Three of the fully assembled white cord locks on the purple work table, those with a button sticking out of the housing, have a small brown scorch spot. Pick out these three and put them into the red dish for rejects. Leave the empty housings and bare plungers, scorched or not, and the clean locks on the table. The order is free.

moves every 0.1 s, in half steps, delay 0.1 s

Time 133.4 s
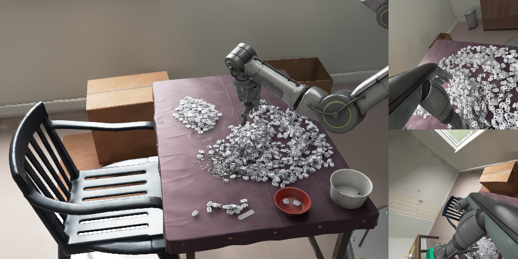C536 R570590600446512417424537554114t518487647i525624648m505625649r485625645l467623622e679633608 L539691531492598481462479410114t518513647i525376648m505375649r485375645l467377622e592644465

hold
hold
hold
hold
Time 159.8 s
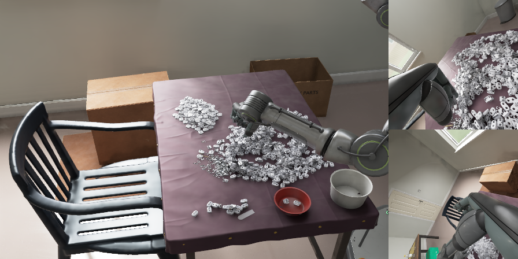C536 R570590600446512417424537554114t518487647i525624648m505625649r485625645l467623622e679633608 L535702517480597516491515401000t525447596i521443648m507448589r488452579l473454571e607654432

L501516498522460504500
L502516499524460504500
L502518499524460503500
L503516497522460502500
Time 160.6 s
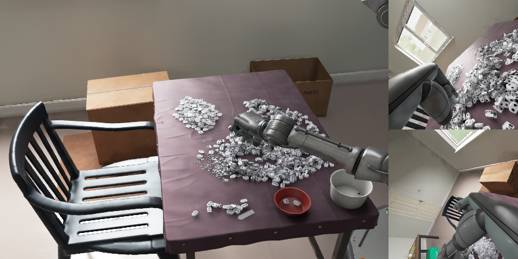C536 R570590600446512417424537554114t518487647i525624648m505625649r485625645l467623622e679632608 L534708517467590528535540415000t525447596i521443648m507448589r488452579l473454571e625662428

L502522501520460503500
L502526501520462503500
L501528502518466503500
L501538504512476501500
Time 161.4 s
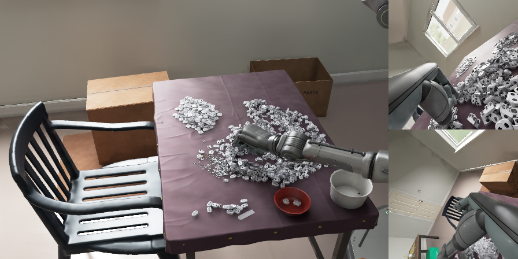C536 R570590600446512417424537554114t518487647i525624648m505625649r485625645l467623622e679632608 L533719518457585530557551435000t525447596i521443648m507448589r488452579l473454571e635666436

hold
hold
hold
hold
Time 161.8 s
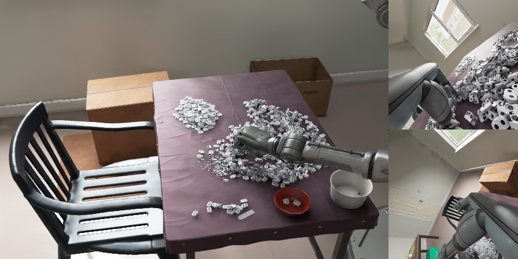C536 R570590600446512417424537554114t518487647i525624648m505625649r485625645l467623622e679632608 L533720518457585530556551435000t525447596i521443648m507448589r488452579l473454571e635666436

L500500500
L499502498500502500500
L499502498
L501500498
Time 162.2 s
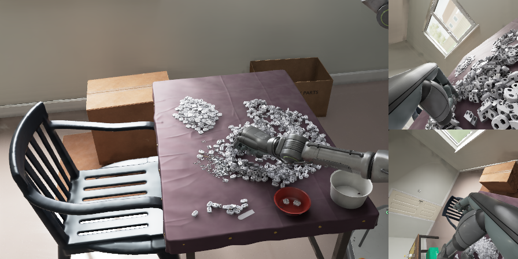C536 R570590600446512417424537554114t518487647i525624648m505625649r485625645l467623622e679632608 L532721518457585530556551435000t525447596i521443648m507448589r488452579l473454571e634666436

hold
hold
L503498497
L504498493
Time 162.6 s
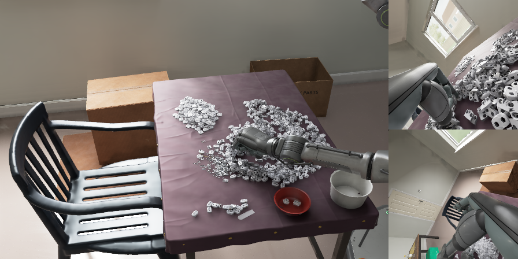C536 R570590600446512417424537554114t518487647i525624648m505625649r485625645l467623622e679632608 L532721518458585531556551435000t525447596i521443648m507448589r488452579l473454571e634666436

L505498489
L508498486
L512500485
L514500485
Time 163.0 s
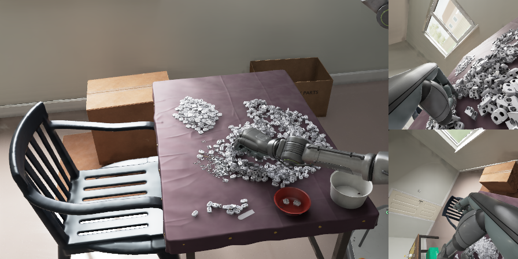C536 R570590600446512417424537554114t518487647i525624648m505625649r485625645l467623622e679632608 L533721516457585530556551435000t525447596i521443648m507448589r488452579l473454571e635666434

L518502488
L519500491
L520502495
L519500497
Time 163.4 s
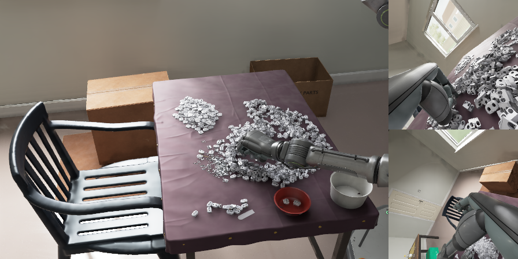C536 R570590600446512417424537554114t518487647i525624648m505625649r485625645l467623622e679632608 L536722514457585531556551435000t525447596i521443648m507448589r488452579l473454571e638666432

L516502500
L514500502
L510500501
hold
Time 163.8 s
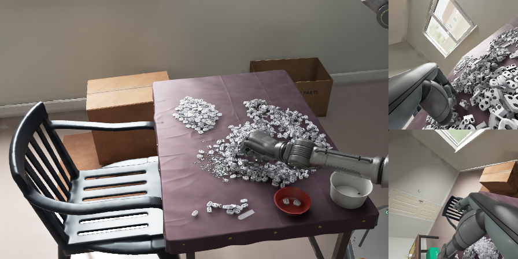C536 R570590600446512417424537554114t518487647i525624648m505625649r485625645l467623622e679632608 L538722514457585530556551435000t525447596i521443648m507448589r488452579l473454571e640667432

hold
hold
hold
hold
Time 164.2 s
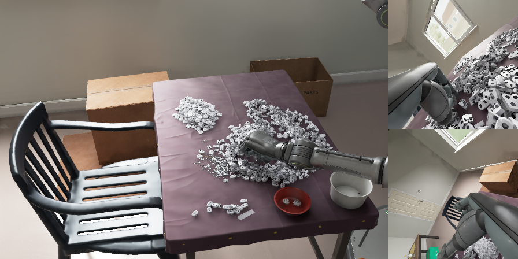C536 R570590600446512417424537554114t518487647i525624648m505625649r485625645l467623622e679632608 L538722514457585530556551435000t525447596i521443648m507448589r488452579l473454571e640667432

hold
hold
hold
hold
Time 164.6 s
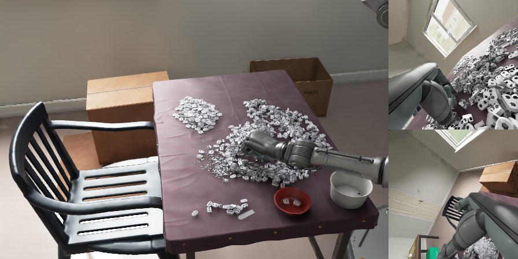C536 R570590600446512417424537554114t518487647i525624648m505625649r485625645l467623622e679632608 L538722514457585530556551435000t525447596i521443648m507448589r488452579l473454571e640667432

hold
hold
hold
hold
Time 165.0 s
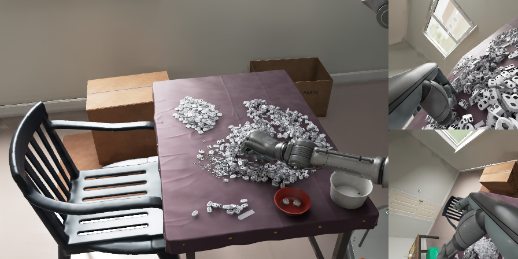C536 R570590600446512417424537554114t518487647i525624648m505625649r485625645l467623622e679632608 L538722514457585530556551435000t525447596i521443648m507448589r488452579l473454571e640667432

hold
hold
hold
hold
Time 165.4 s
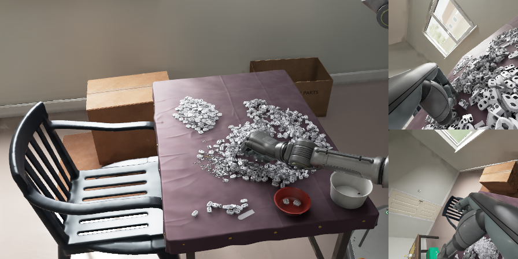C536 R570590600446512417424537554114t518487647i525624648m505625649r485625645l467623622e679632608 L538722514457585530556551435000t525447596i521443648m507448589r488452579l473454571e640667432

hold
hold
hold
hold
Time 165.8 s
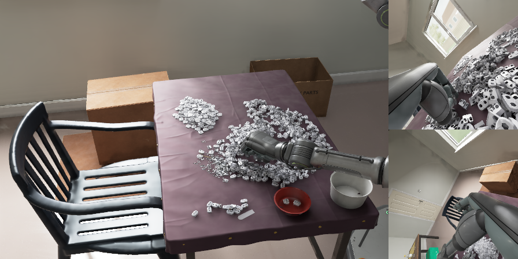C536 R570590600446512417424537554114t518487647i525624648m505625649r485625645l467623622e679632608 L538722514457585530556551435000t525447596i521443648m507448589r488452579l473454571e640667432

hold
hold
hold
hold
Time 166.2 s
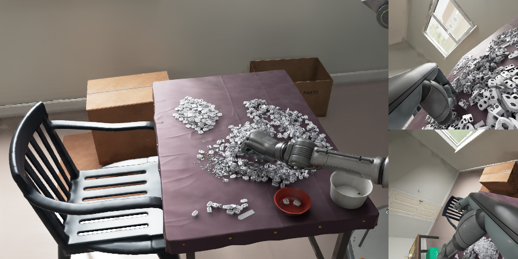C536 R570590600446512417424537554114t518487647i525624648m505625649r485625645l467623622e679632608 L538722514457585530556551435000t525447596i521443648m507448589r488452579l473454571e640667432

hold
hold
hold
hold
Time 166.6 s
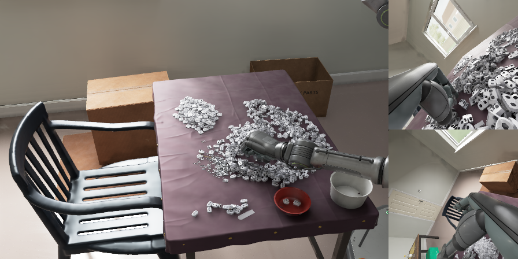C536 R570590600446512417424537554114t518487647i525624648m505625649r485625645l467623622e679632608 L538722514457585530556551435000t525447596i521443648m507448589r488452579l473454571e640667432

hold
hold
hold
hold
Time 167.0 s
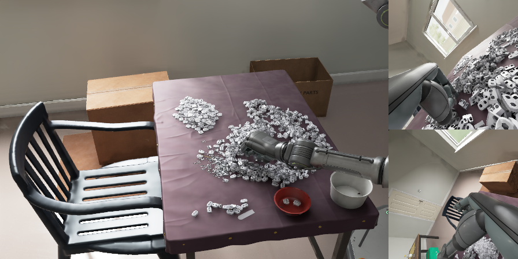C536 R570590600446512417424537554114t518487647i525624648m505625649r485625645l467623622e679632608 L538722514457585530556551435000t525447596i521443648m507448589r488452579l473454571e640667432

hold
hold
hold
hold
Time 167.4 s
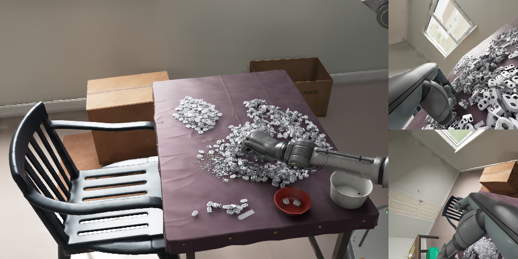C536 R570590600446512417424537554114t518487647i525624648m505625649r485625645l467623622e679632608 L538722514457585530556551435000t525447596i521443648m507448589r488452579l473454571e640667432

hold
hold
L493490502
L484486506
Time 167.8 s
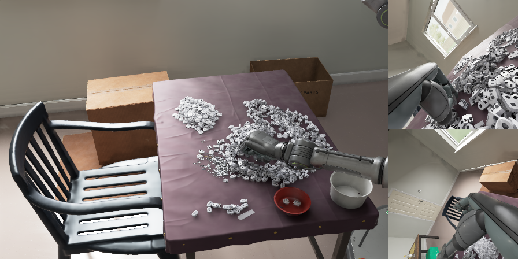C536 R570590600446512417424537554114t518487647i525624648m505625649r485625645l467623622e679632608 L538722514458585530556551435000t525447596i521443648m507448589r488452579l473454571e640667432

L475484514
L473490522501498498500
L479496525
L485498525
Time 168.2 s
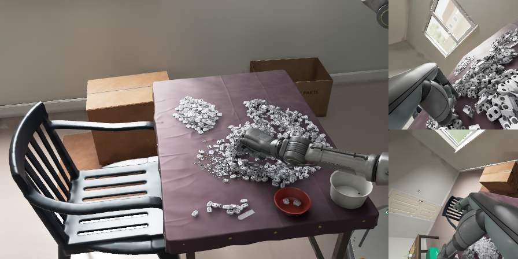C536 R570590600446512417424537554114t518487647i525624648m505625649r485625645l467623622e679632608 L534721517458585531557551435000t525447596i521443648m507448589r488452579l473454571e636666435

L493502519
L499502512
L502502509
L503502503
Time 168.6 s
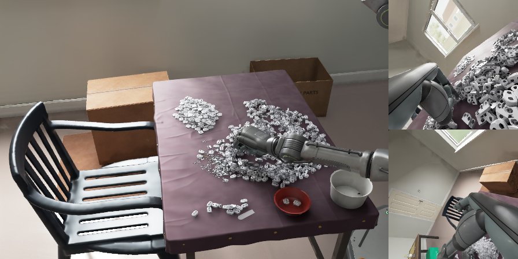C536 R570590600446512417424537554114t518487647i525624648m505625649r485625645l467623622e679632608 L532721520458585530557551435000t525447596i521443648m507448589r488452579l473454571e634666438

L502502501
hold
L501498496
L502498492
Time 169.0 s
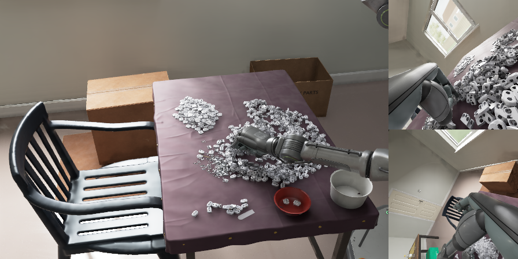C536 R570590600446512417424537554114t518487647i525624648m505625649r485625645l467623622e679632608 L532722520458585531557551436000t525447596i521443648m507448589r488452579l473454571e634666438

L503498488i499500500
L506498487
L510498486
L512498485
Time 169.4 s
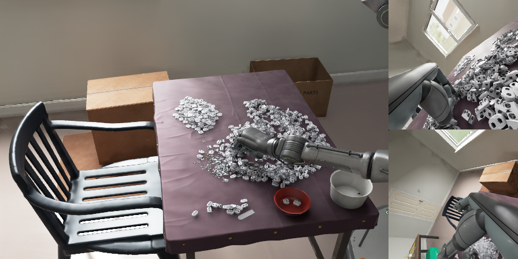C536 R570590600446512417424537554114t518487647i525624648m505625649r485625645l467623622e679632608 L533722518458585530557551435000t525447596i520442648m507448589r488452579l473454571e635666436

L516498486i500501500
L518498488
L521498493i500501499
L521498498i500501500
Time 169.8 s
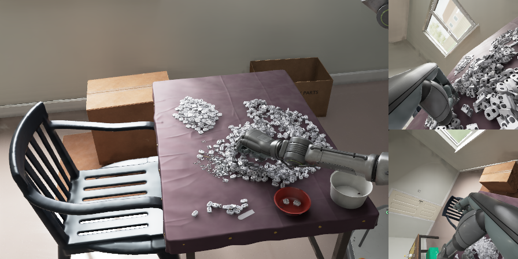C536 R570590600446512417424537554114t518487647i525624648m505625649r485625645l467623622e679632608 L536722516458585530557551436000t525447596i520443648m507448589r488452579l473454571e638666434

L521496500i500503499
L518496501i500501500
L514498502i500499500
L508496502
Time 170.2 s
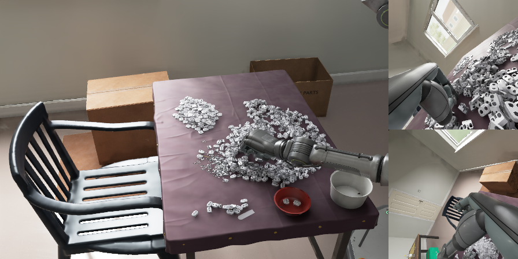C536 R570590600446512417424537554114t518487647i525624648m505625649r485625645l467623622e679632608 L539722516458586530557551435000t525448596i521444648m507448589r488452579l473454571e641667434

L504488501
L502476499i500498501
L502454499
L501436498
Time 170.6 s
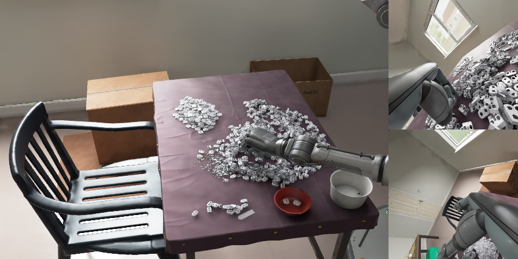C536 R570590600446512417424537554114t518487647i525624648m505625649r485625645l467623622e679632608 L539719516458586530557551435000t525448596i521444648m507448589r488452579l473454571e641667433

L502428501
L502434501
L502456501
hold
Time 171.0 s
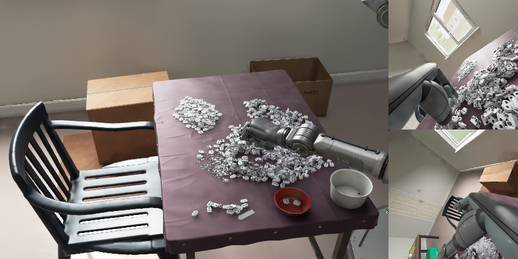C536 R570590600446512417424537554114t518487647i525624648m505625649r485625645l467623622e679632608 L539708516458586530557551435000t525448596i521444648m507448589r488452579l473454571e641666430

hold
hold
hold
hold
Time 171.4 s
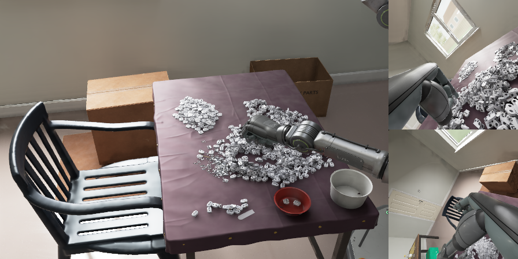C536 R570590600446512417424537554114t518487647i525624648m505625649r485625645l467623622e679632608 L539708516458585530557551436000t525448596i521444648m507448589r488452579l473454571e641666430

hold
hold
hold
hold
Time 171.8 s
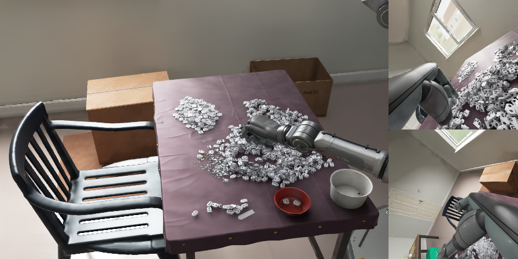C536 R570590600446512417424537554114t518487647i525624648m505625649r485625645l467623622e679632608 L539708516458585530557551436000t525448596i521444648m507448589r488452579l473454571e641666430

hold
hold
hold
hold
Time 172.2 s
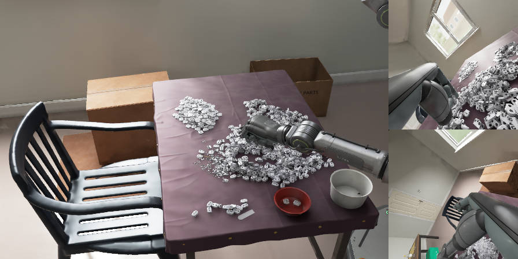C536 R570590600446512417424537554114t518487647i525624648m505625649r485625645l467623622e679632608 L539708516458585530557551435000t525448596i521444648m507448589r488452579l473454571e641666430

hold
hold
hold
hold
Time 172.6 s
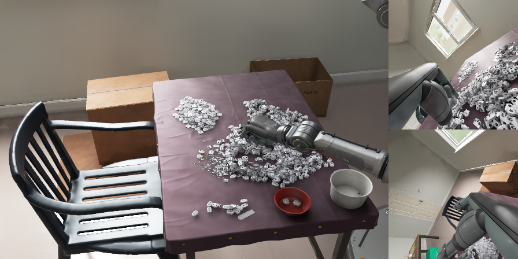C536 R570590600446512417424537554114t518487647i525624648m505625649r485625645l467623622e679632608 L539708516458585530557551435000t525448596i521444648m507448589r488452579l473454571e641666430

hold
hold
hold
hold
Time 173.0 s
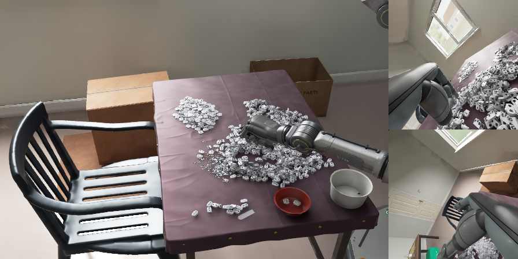C536 R570590600446512417424537554114t518487647i525624648m505625649r485625645l467623622e679632608 L539708516458585530557551435000t525448596i521444648m507448589r488452579l473454571e641666430

hold
hold
hold
hold
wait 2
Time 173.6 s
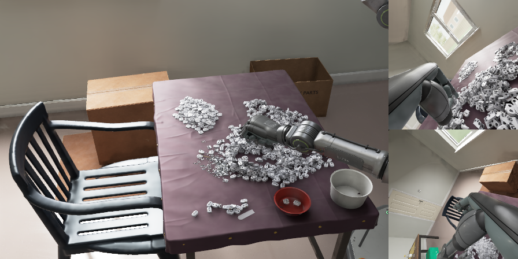C536 R570590600446512417424537554114t518487647i525624648m505625649r485625645l467623622e679632608 L539708516458585530557551435000t525448596i521444648m507448589r488452579l473454571e641666430

hold
hold
Li499498501
Lt500500513i498486503
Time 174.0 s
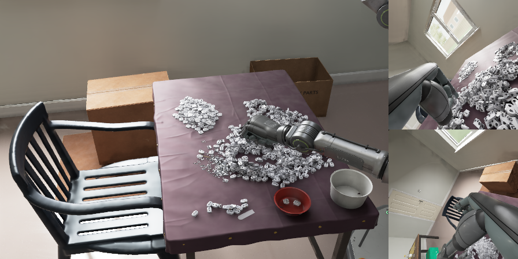C536 R570590600446512417424537554114t518487647i525624648m505625649r485625645l467623622e679632608 L539708516458585530557551435000t525448596i521443648m507448589r488452579l473454571e641666430

Lt498512537i497464505
Lt495541550i498451503l501500500
Lt494561535i499456498
Lt496551513i500468495l501500500
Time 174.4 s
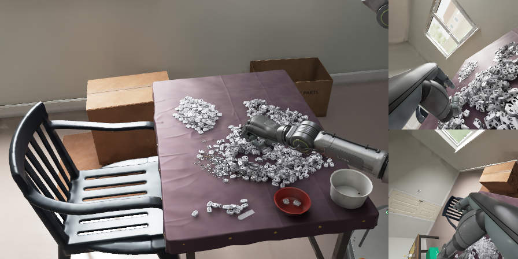C536 R570590600446512417424537554114t518487647i525624648m505625649r485625645l467623622e679632608 L539708516458585530557551435046t520486648i518394652m507448589r488452579l474454571e641666430

Lt498525500
Lt499509498i500488497
hold
Lt500498501i500503501
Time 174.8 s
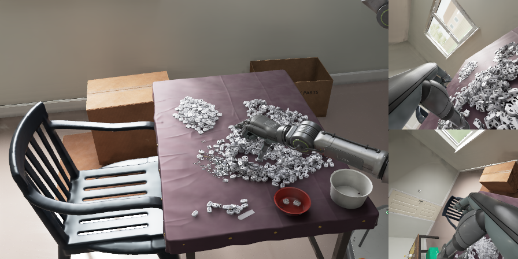C536 R570590600446512417424537554114t518487647i525624648m505625649r485625645l467623622e679632608 L539708516458585530557551435082t518512647i518376648m507448589r488452579l474454571e641666430

L501496498498498499500t500493501i500509501
L498496499497494497500t500490501i500511501
L494500498494488492500t500489500i500510500
L492504498491484489500i500509500
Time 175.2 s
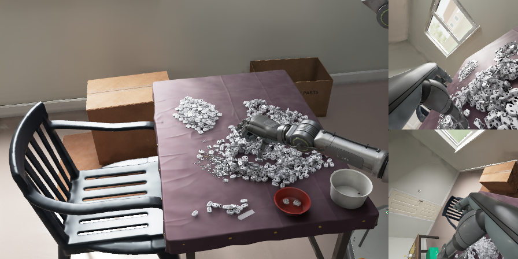C536 R570590600446512417424537554114t518487647i525624648m505625649r485625645l467623622e679632608 L538708516459587528560549436066t518502650i518389649m507448589r488452579l474454571e641666431

L492508498487480486500i500510500
L494508498486478484500t500498499i500511495
L494506500486478484500t500495500i500511489
L494506498486476484500t500491500i501510484
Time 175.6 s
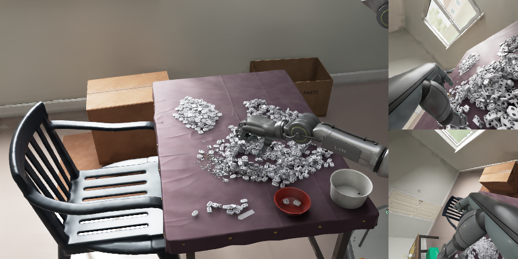C536 R570590600446512417424537554114t518487647i525624648m505625649r485625645l467623622e679632608 L537710515465592517571538441052t518496648i518404644m507448589r488452579l474454571e640667436

L494506498485476486500t500491497i501508486
L496506499485476486500t500490490i501508491
L496508499486478484500t500490484i501509497
L496508499486478484500t501490483i501506499
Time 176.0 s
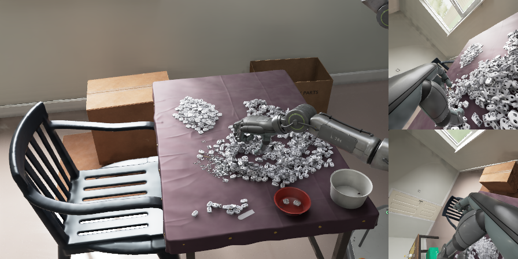C536 R570590600446512417424537554114t518487647i525624648m505625649r485625645l467623622e679632608 L536712514472596505582527449032t519482639i520416629m507448589r488452579l474454571e638667442

L496508499486478484500t501490489i501505500
L496508499485478486500t501490496i500504500
L496508499485478486500t501491499
L496510499486478484500t501494500i500502500
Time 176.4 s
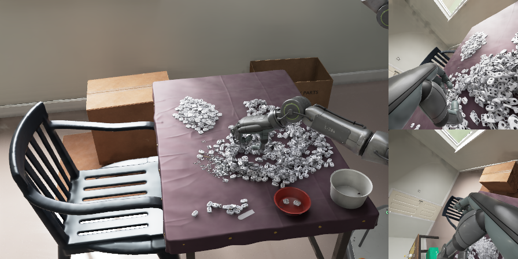C536 R570590600446512417424537554114t518487647i525624648m505625649r485625645l467623622e679633608 L536714513481598495590515458017t520470628i520421630m507448589r488452579l474454571e634666449

L496510499486478484500t500498500
L498512499488480484500t500499500
L498514499489482489500t500503500
L498516499490486491500t501499499i501505499m500500499r500500499l501500499
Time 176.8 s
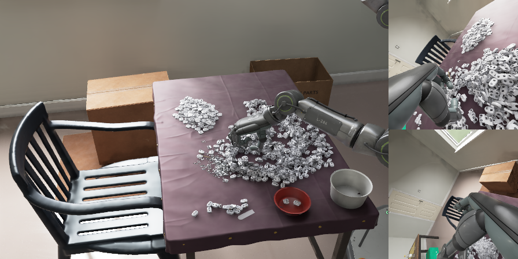C536 R570590600446512417424537554114t518487647i525624648m505625649r485625645l467623622e679633608 L535717513492599485595503470015t520468628i521422630m507448588r488452579l474454571e629665455

L498514499t500499500i500501500m501500500r499500500l501500500
L500512500t500498499i500502499r500499500
Lt500499500i499498500m500500501r500500501
Li500499500
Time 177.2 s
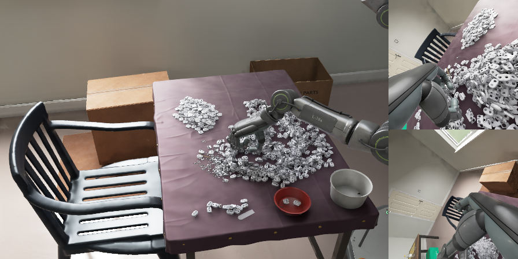C536 R570590600446512417424537554114t518487647i525624648m505625649r485625645l467623622e679633608 L535719513495598483596501473012t520466627i521424629m508448588r488452579l475454571e628664457

hold
hold
hold
hold
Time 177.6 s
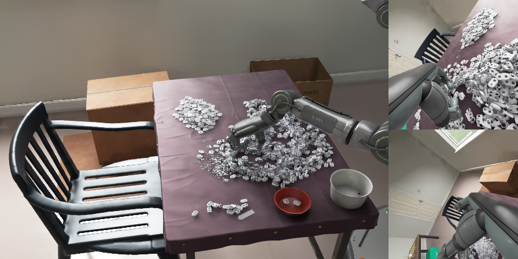C536 R570590600446512417424537554114t518487647i525624648m505625649r485625645l467623622e679633608 L535719513494598483596501472012t520466628i521423629m507448589r488452579l475454571e628664457

hold
hold
L502506499
L504514499501500498500
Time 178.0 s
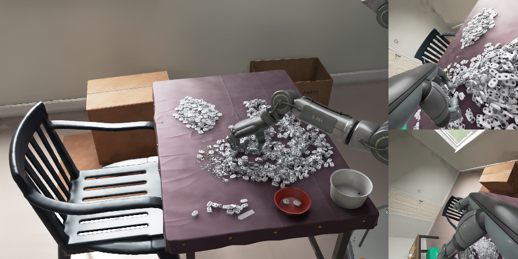C536 R570590600446512417424537554114t518487647i525624648m505625649r485625645l467623622e679633608 L535719513494598483596501472012t520466628i521423629m507448589r488452579l475454571e628664457

L504522499
L504528501
L502528501
L502528501
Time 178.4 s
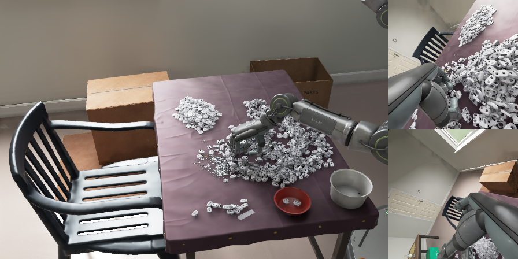C536 R570590600446512417424537554114t518487647i525624648m505625649r485625645l467623622e679633608 L535724513495598483596500472012t521466628i521423629m507448589r488452579l475454571e628664458

L502520499
L502512499
L502504499
hold
